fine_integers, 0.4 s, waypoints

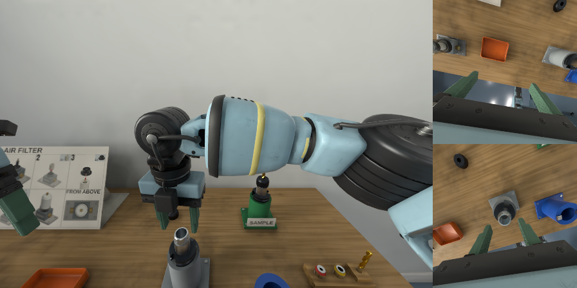R 436 79 208, 0 -1 -100, -12 -99 1, 56. L 370 351 284, -1 -1 -100, 0 -100 1, 110. Head 0 22. Camera 210 0 481, 93 0 -37, 0 -100 0
43560,7925,20777,31294,-1905,6,5624,37048,35074,28359,31344,19,-99,11000,0,3759

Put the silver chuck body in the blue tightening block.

43731,7946,14384,31372,-1913,-14,5623,37067,35072,28348,31345,8,-120,11000,0,3745
